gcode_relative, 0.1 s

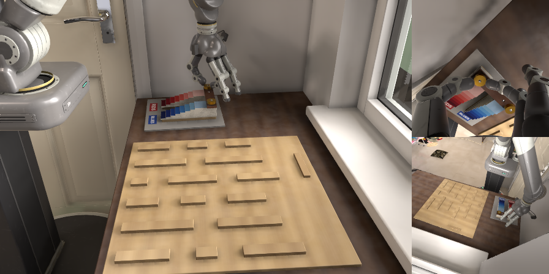R 500 286 70, 0 3 -100, 78 -62 -2, 21, tips 0 -24 159, 30 97 175, 0 21 161, -30 100 174. Camera 549 -877 548, -5 86 -50, 100 4 -2

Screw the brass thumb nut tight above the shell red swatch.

G91 G1 X0.0 Y0.0 Z0.0 A0.1 B-0.2 C10.5 S27.1
M100 (index) 0.0 7.4 -4.4
M100 (ring) 0.0 7.3 -4.4
